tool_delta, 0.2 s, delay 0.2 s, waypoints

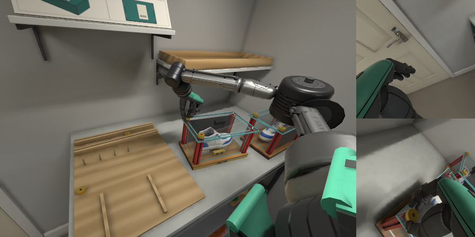R 68 320 559, 1 100 0, 73 -1 69, 23, tips 14 27 124, 24 64 125, 6 66 125, -10 43 56, -22 42 51. L -471 126 9, 0 100 0, 66 0 -75, 96, tips 15 12 123, 21 -106 124, 4 -106 125, -13 -107 122, -28 -104 102. Base. Head -42 26. Camera 497, 4 52 85, 100 -9 0

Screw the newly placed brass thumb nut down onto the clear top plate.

R500500498500500395502t500499499i500501500m500500500r500500500l500500500 L501502500500501500500 B500500500
